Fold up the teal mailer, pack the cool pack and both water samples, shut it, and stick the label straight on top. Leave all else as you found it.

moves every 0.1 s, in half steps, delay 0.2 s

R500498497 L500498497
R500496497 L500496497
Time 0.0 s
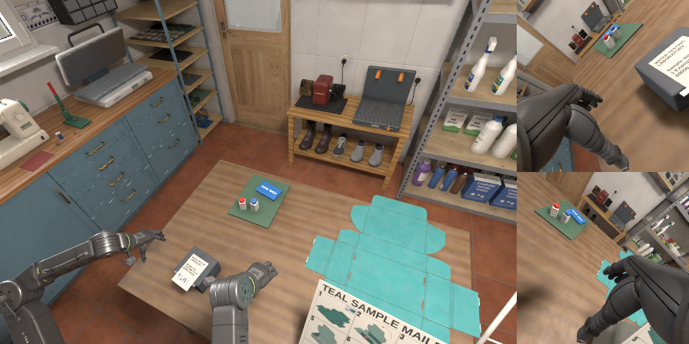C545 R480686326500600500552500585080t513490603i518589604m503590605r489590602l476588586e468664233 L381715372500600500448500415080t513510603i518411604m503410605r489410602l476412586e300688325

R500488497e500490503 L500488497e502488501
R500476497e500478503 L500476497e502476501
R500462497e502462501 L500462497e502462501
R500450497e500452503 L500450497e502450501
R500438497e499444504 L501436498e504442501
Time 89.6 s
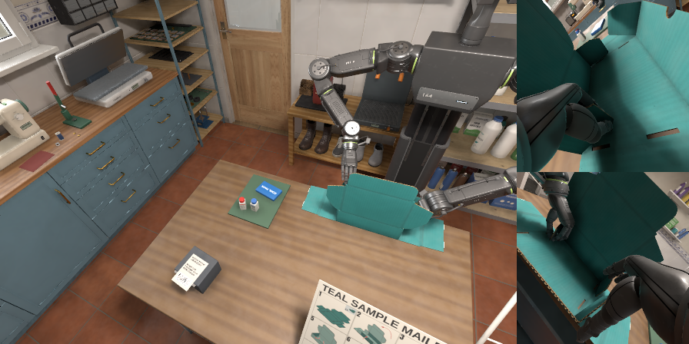C545 R578717449496597475483475405080t513490603i518589604m504590605r489590602l476588586e554638537 L612740401496600504599505490000t514464602i514455604m504456604r490458601l477457591e700659397

R391488475460488500500
R390492477462486501500
R392496474467488500500
R395504460473490502500
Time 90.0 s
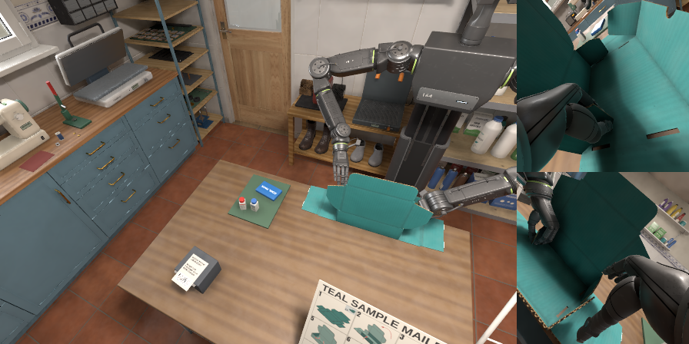C545 R567715445497592460487460409080t513490603i518589604m504590605r489590602l476588586e555639540 L612740401496600504599505490000t514464602i514455604m504456604r490458601l477457591e700659397

R399512444482492501500
R407520425
R417528407499498502500
R426534392508500503500
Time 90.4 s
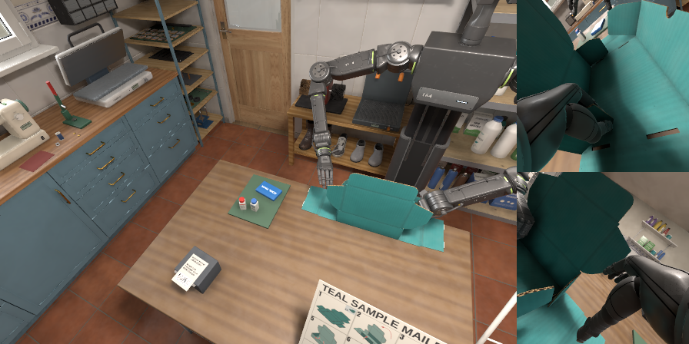C545 R551716438499585447492447415080t513490603i518589604m504590605r489590602l476588586e556644539 L612740401496600504599505490000t514464602i514455604m504456604r490458601l477457591e700659397

R432538384513502502500
R436540379516502505500
R440540384516504505500
R449542399515504506500
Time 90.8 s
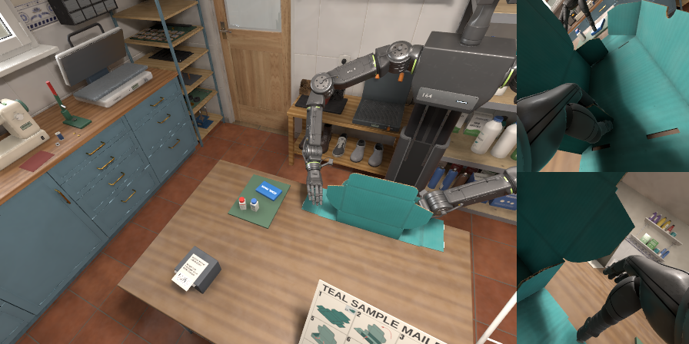C545 R539722423500587450493450414080t513490603i518589604m504590605r489590602l476588586e555648522 L612740401496600504599505490000t514464602i514455604m504456604r490458601l477457591e700659397

R462544424511502506500
R479550454
R493548482 L504514505
R505540506 L502506501
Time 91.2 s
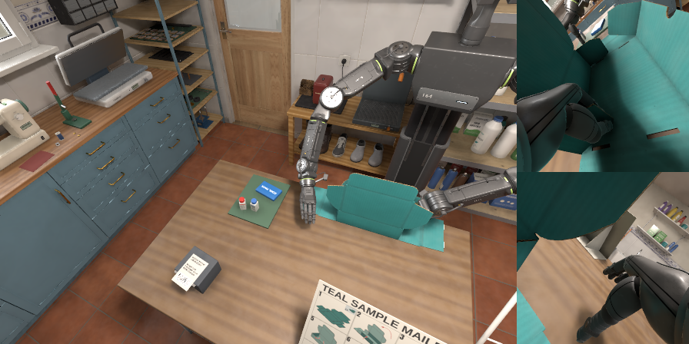C545 R531729409498590457492457410080t513490603i518589604m504590605r489590602l476588586e560651498 L612740401496600504599505490000t514464602i514455604m504456604r490458601l477457591e700659397

R512526521502502501500 L502500501500500500500
R513514530502504501500e487498528 L504498505500502500500
R513506532500506500500e482492537 L507498508500504500500i503516492r500502499
R515504534t500498499 L509500512500506500500
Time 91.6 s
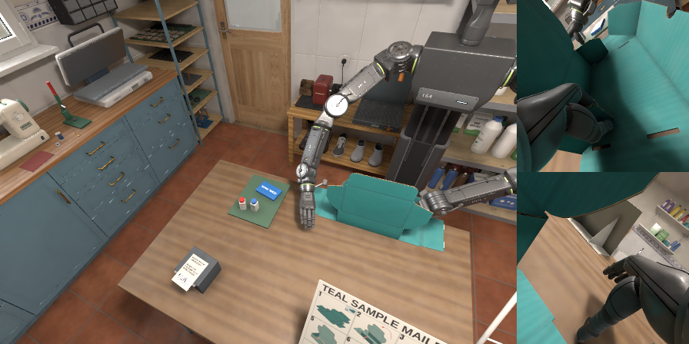C545 R531735409497591458492458410080t513490603i518589604m504590605r489590602l476588586e564656493 L612740401496600504599505490000t514464602i514454605m504455604r490457601l477457591e700659397

R516502535500506500500t501496499 L510500513500506500500
R517502533500506500500t501494498 L509502514500506500500
R516502532500506500500t502492498 L509502514500506500500
R516502532500506500500t502492498 L510502513500506500500
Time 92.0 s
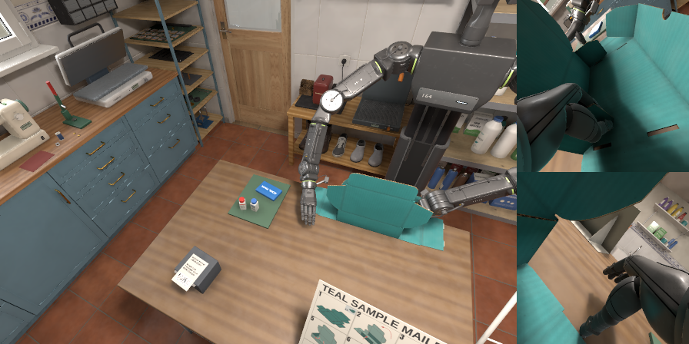C545 R532735413495591458489458410080t512495605i518589604m504590605r489590602l476588586e561655499 L612739402496600504599505487000t515464602i514454605m504455604r490457601l477457591e701658397

R514494528502506501500t502492498 L510504513
R512476521506504502500t502493497 L508510509t502475486m500507496r500503499
R517462520510504503500 L505514506
R527456528518504503500 L505516504
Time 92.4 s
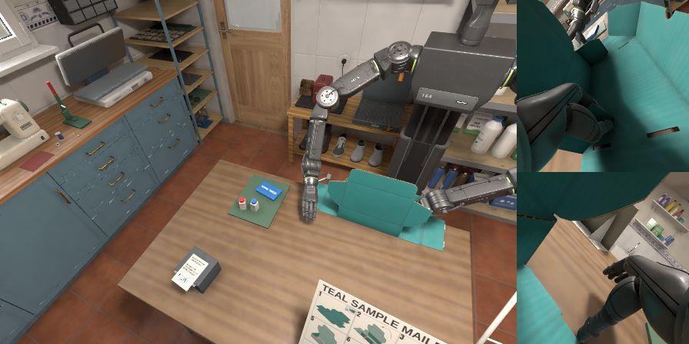C545 R534735418494591459486459410080t513489603i518589604m504590605r489590602l476588586e559655507 L613739404495600504599505484000t515464602i514454605m504455604r490457602l477457591e702658396

R533456540524504505500t499502501e516540595 L505518504501500498500
R531458551528504506500t499504502e523542592 L506520505
R532458567527506508500t499504502e518524589 L506522505
R541464589528506509500
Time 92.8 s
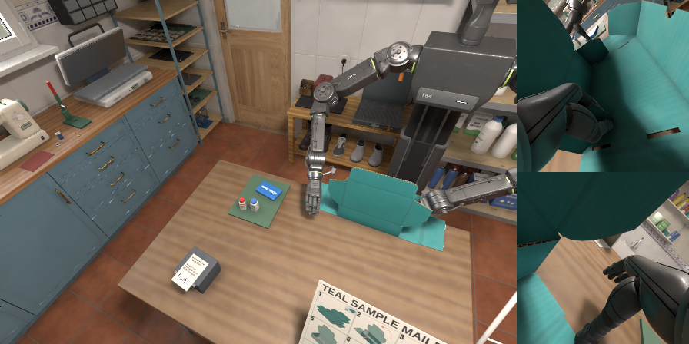C545 R539730423492595469485468406080t513486602i518589604m504590605r489590602l476588586e560658519 L613740404495600504598506484000t515464602i514454604m504455604r490458601l477457591e702659397

R552472607528506509500
R562476620527506508500
R557482603522504507500
R539488567
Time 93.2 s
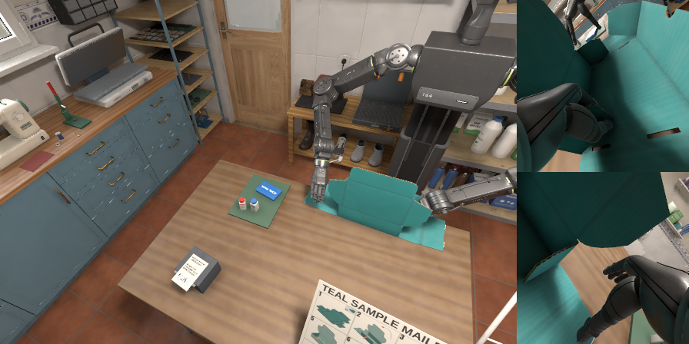C545 R545725437487598484483482403080t513489603i518589604m504590605r489590602l476588586e562660534 L613740404495600505598506484000t515464602i514454604m504456604r490458601l477457591e701659397

hold
hold
hold
R502500501501500498500
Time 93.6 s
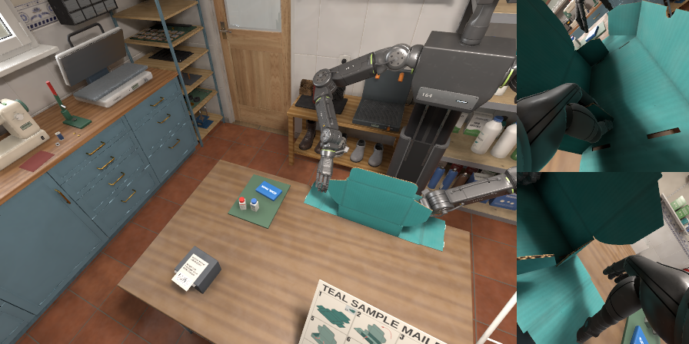C545 R551723448484598492482489402080t513489603i518589604m504590605r489590602l476588586e563655544 L613740404495600505598506484000t515464602i514454604m504456604r490458601l477457591e701659397

R502500501
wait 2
R508516519485504504500
R518532539468506506500
R527544553455508506500
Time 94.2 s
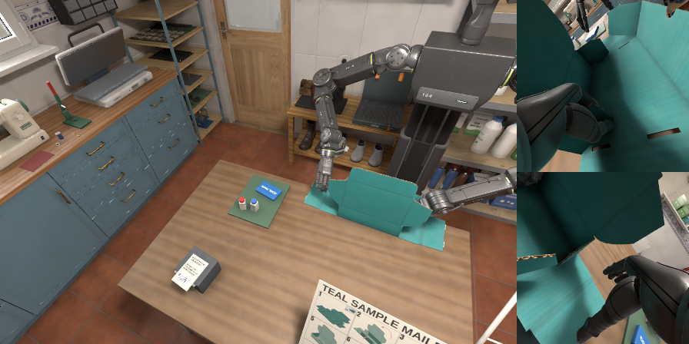C545 R551723448485598492482489402080t513489603i518589604m504590605r489590602l476588586e562655544 L613740404495600505598506484000t515464602i514454604m504456604r490458601l477457591e701659397

R531550561450508507500
R531552568447508507500
R527556573448510509500
R524558581450512510500
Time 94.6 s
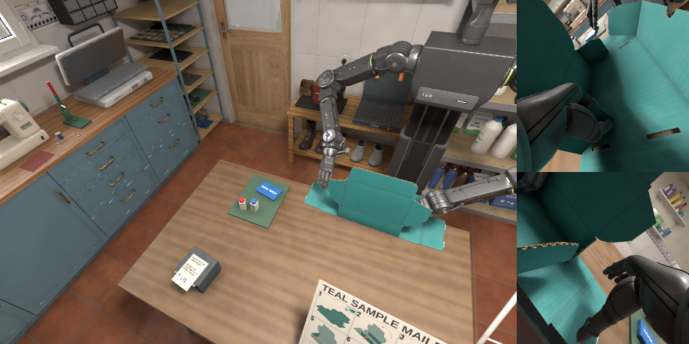C545 R555729454481593470479466408080t513489603i518589604m504590605r489590602l476588586e571661554 L613740404495600505598506484000t515464602i514454604m504456604r490458601l477457591e701659397

R523562582452514511500
R526562582450514510500
R529564577450514510500
R531564571448514509500
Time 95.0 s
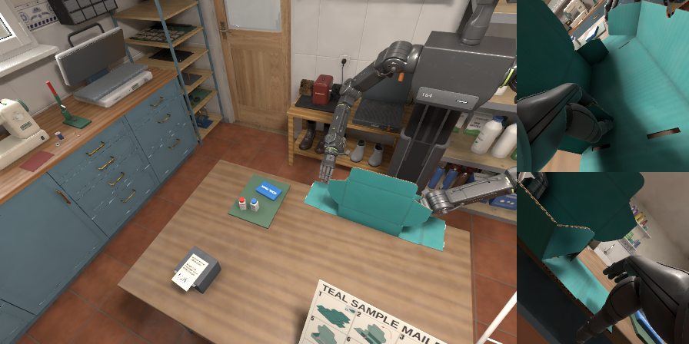C545 R558736464475581447477442422080t513489603i518589604m504590605r489590602l476588586e602680563 L613740404495600504598506484000t515464602i514454604m504455604r490458601l477457591e701659397

R529568562451512508500
R519582537461510505500
R509594512474508505500
R494582481
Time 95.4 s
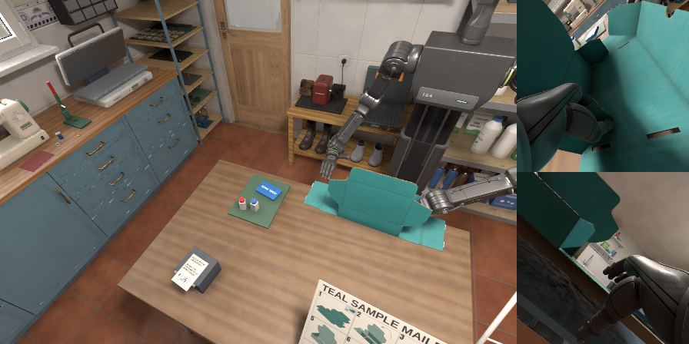C545 R562746475468563429476422442080t513489603i518589604m504590605r489590602l476588586e625690556 L613740404495600504598506484000t515464602i514454604m504455604r490458601l477457591e701659397

R483558460
R477520450
R477488455501500498500
R485450466504500498500
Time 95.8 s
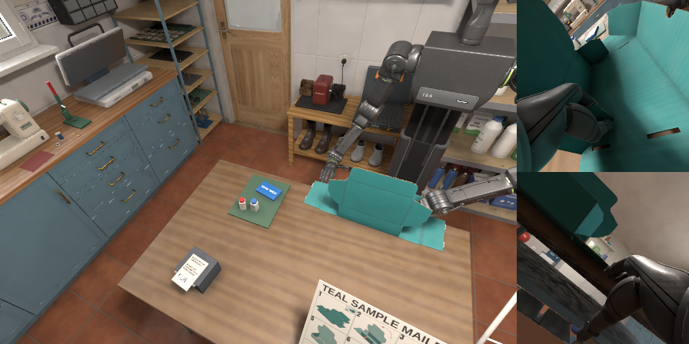C545 R561757472464556425476417450080t513489603i518589604m504590605r489590602l476588586e622696541 L613740404495600505598506484000t515464602i514454604m504455604r490458601l477457591e701659397

R496420479506500495500
R512398484508500496500
R526390485509500494500
R542390481510500497500m500504499
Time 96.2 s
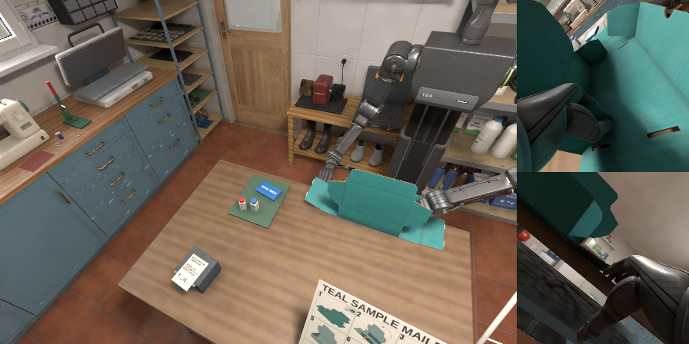C545 R559750467465558426475419448080t513489603i518589604m503587606r489590602l476588586e622696542 L613740404495600505598506484000t515463602i514454604m504455603r490458601l477457591e701659397

R552396474510500497500m500505498
R564404468510500497500i502504499
R571416463508502496500m500501500
R575432457508510496500i502504499m500499501
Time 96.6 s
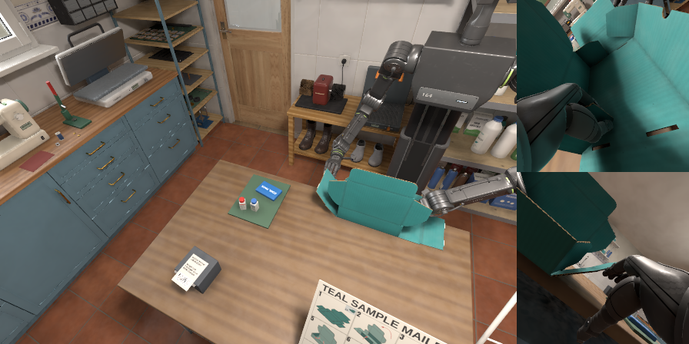C545 R565734464467563430473423443080t513489603i517586605m503590605r489590602l476588586e628691554 L613740404495600505598506484000t515464602i514454604m504455604r490458602l477457591e701659397

R575448451505520496500t500502501i501499500m500495501r500497500l500498501
R568462446505524496500t500504501i502500500m500498500r500496500l500497502
R561472439504520498500t500516503i504496501m501496500
R548482433508506499500t500528503i506491502m503494500
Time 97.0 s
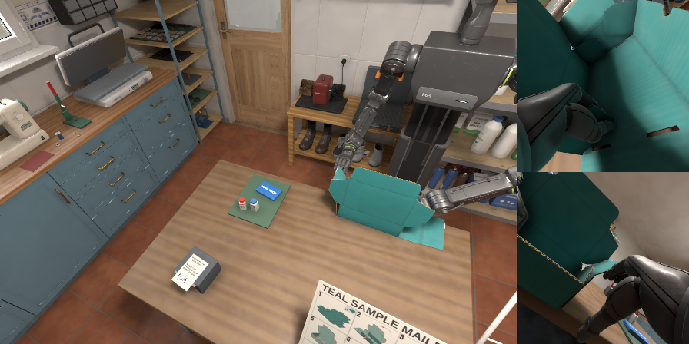C545 R575725459464568436466426442080t513490604i512581606m501586606r489588602l476587586e636688559 L613739404495600504599506484000t515464603i514455604m504456603r490458601l477457591e701659397

R532490431510490500500t500523503r501494500l500496502 L505532506
R521496433513478500500t501525499i507492500m505493500l500496502
R516502439515470496500t503521496i506492499m506496500r502495500l500495502
R515504444518468496500i506493499m506498500r502497500
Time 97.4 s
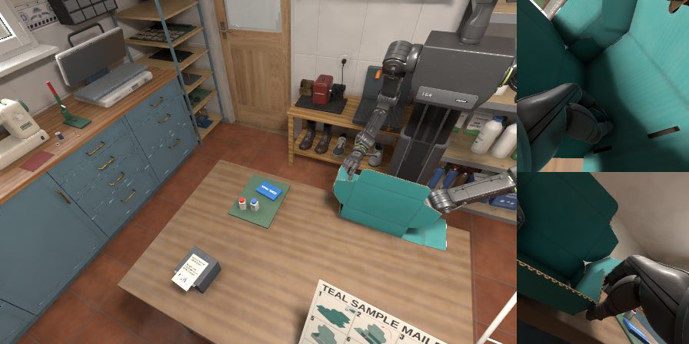C545 R580722453462570440459429443045t511515607i510570607m496577605r487582602l476583588e646690552 L614738402495600504599505484000t513466603i514456603m504457603r490460601l477457591e702658396

R501500498500502500500t505526486i506476493m505485497r502493500l501493502 L502502494500500500500
R504498508t503520488m504487498r501488500l501489502
Rt502517490i506475494m503488499r501486500l500485501 Lt507470484i502514494m500503498r500501500
R505500504499502504500t500490505i502500501m501507503r500502501l499495501
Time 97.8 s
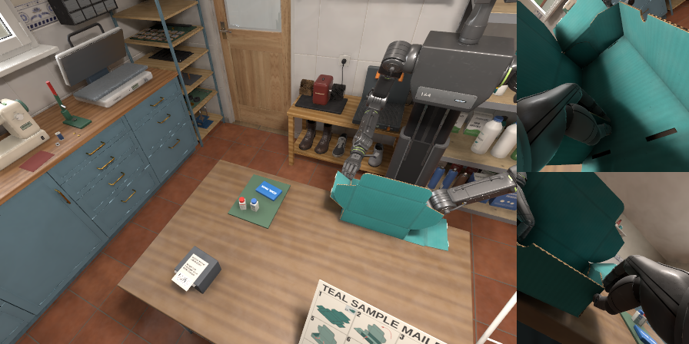C545 R580722449467573440460432439006t514539600i513559605m502558603r489572602l477576591e634691555 L614738402496600503599504485000t510467603i514456603m504458603r490460601l477457591e702658396

Rt499483507i501513503m500520503r500514500l500512498 Lt504474485i501518491m500505497
Rt498477507i501511502m500513503r500498500l500503501
Rt498479504i501511501r500492499l501494500
Rt499480502i501515500m500507501r500496499l500498500
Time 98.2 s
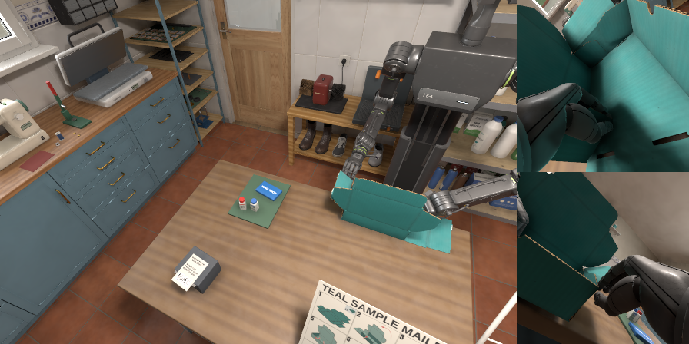C545 R580722450464572440460430441013t514533602i517556605m503562605r489574603l476575591e641690553 L614738400495600504599505485000t513465603i518454605m504457603r490461601l477457591e703658396

Rt500481500i502523499m500514499r500508499l501504499
Rt500482500i502530497m500515499r500514500l500510498 Lt502474486r500501500
Ri503528496m500509499r500511500l500507498
Rt500493500i504523496m500503500
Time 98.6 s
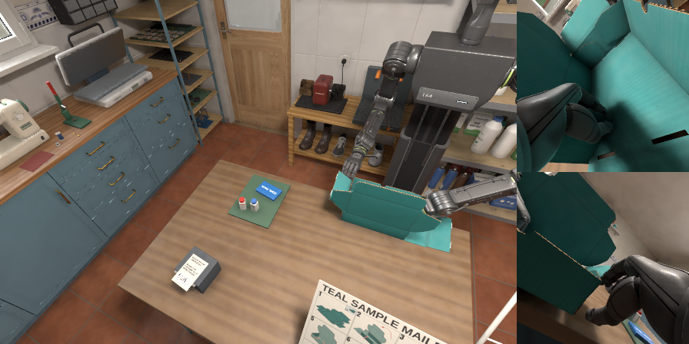C545 R580722451464572440460430441050t513509605i516568605m503574606r489572602l477573592e641690553 L614737400495600504599505485000t513465603i517454605m504457603r490461601l477457591e703657396

Ri501502500
Ri499490503
R500502503i498487503
Lt500474486i499519490r501502499
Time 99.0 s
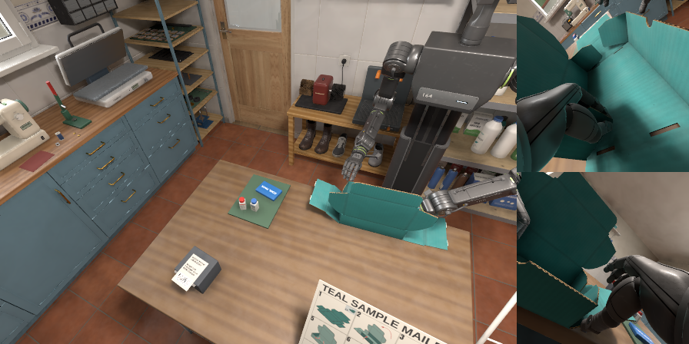C545 R580722450464572440460430441073t512499605i519591603m503580605r489580602l477579590e641690553 L614738401495600504599505485000t513465603i518454605m503457603r490460601l477457591e702658396

hold
R498500509500496500500t500496500i500503501m500504500r500504500l500503499
R489500532499484504500t500491499i500508500m500509500r500509500l500507497
R475500556498472506500i500508499m500509500r500509500 L500502500
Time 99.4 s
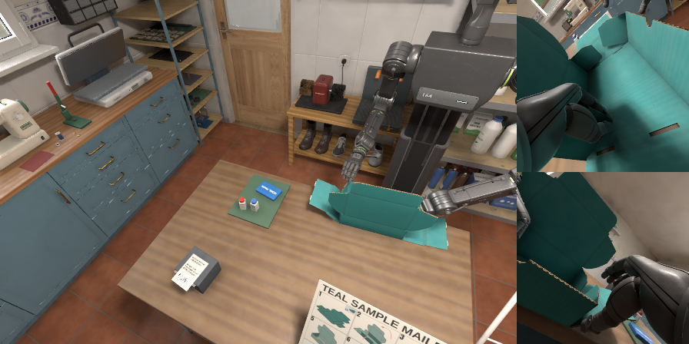C545 R580722450464571440460430441069t512499605i517580605m503580605r489580602l477579590e641690553 L614738401495600504599505485000t513465603i517454605m503457603r490460601l477457591e702658396

R460506573495464506500l500505497 L499506502
R448516576495466506500l500503498 L499510502
R435534566492474507500t500499500l500502499 L500516500t500475486r500503498
R426550555490484507500 L502518501
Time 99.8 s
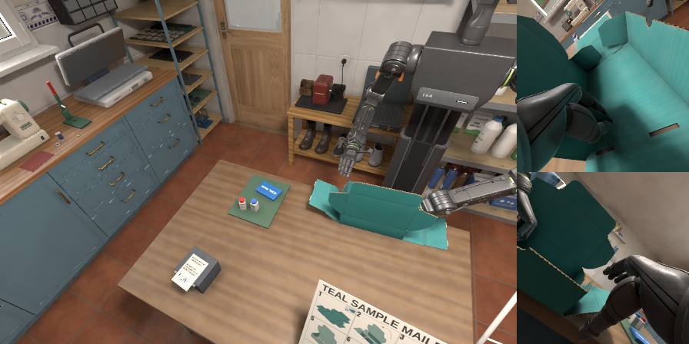C545 R577723458471570435471428437080t512490603i518589604m503589605r489590602l477586587e632687562 L614738401495600504599505485000t513465603i516454605m503457603r490460601l477457591e702658396

R423568542488492506500 L503518500
R423582532486498505500 L503518500
R431596518486500505500
R441600508485500504500
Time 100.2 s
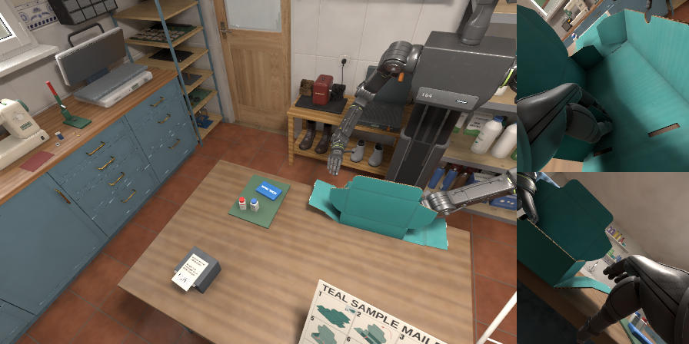C545 R566730466475565428480424438080t512489603i518589604m503589605r489590602l477588586e621685564 L614740401495600503599506485000t513465603i516454605m504457602r490461600l477457591e702659397

R463574499 Lt504473484i500517492m500504498r500501500
R481544498
hold
hold
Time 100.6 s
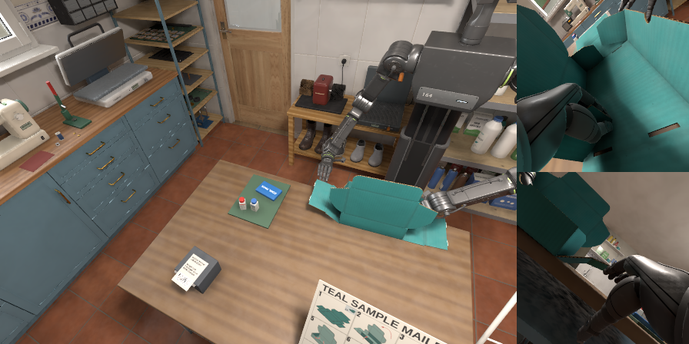C545 R557744468474558423482419445080t512490603i518589604m503589605r489590602l477588586e616691552 L614740401495600503599506485000t513465603i517454605m503457602r490461600l477457591e702659397

hold
hold
R506452499508500499500
R514402498518498496500
R522366491525498494500
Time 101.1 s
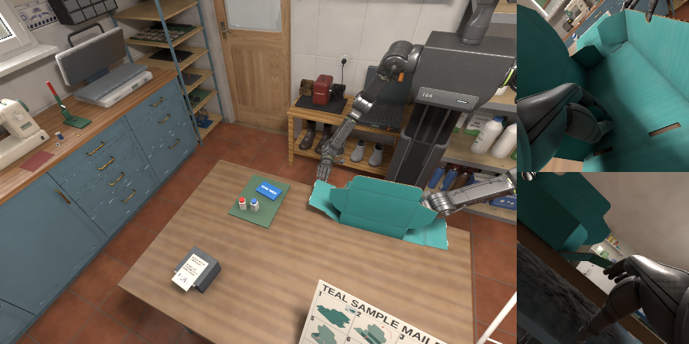C545 R557745468474559423481419444080t512490603i518589604m503589605r489590602l477588586e615692550 L614740401494600504599506485000t514465603i517454605m503457602r490461601l477457591e702659397

R524356481526498492500
R520372457523498492500
R511392433520498493500
R499420402518498493500
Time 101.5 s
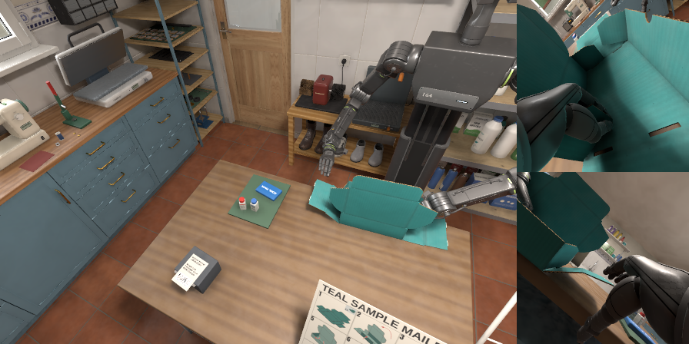C545 R559729468476568430479426436080t512490603i518589604m503589605r489590602l477588586e613683564 L614740401494600503599506485000t514465603i517454605m503457602r490461601l477457591e702659397

R488440380515498494500
R480456364515498494500
R475466361515500496500
R472472364514500498500
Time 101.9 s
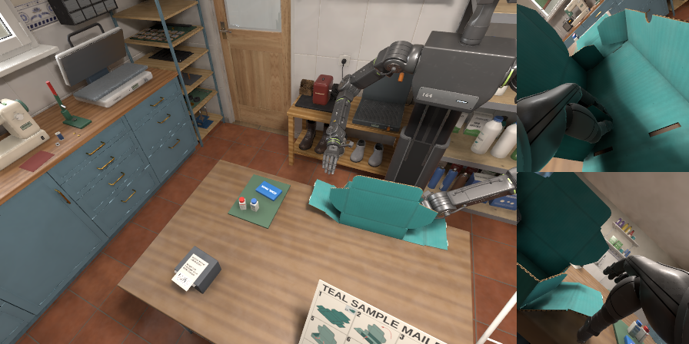C545 R560715455479575438477434428080t512490603i518589604m503590605r489590602l477588586e597676565 L614740401494600503599506485000t514465603i517454605m503457602r490461601l477457591e702659397

R472476374511500498500
R475484391508500499500
R477492405
R479498419
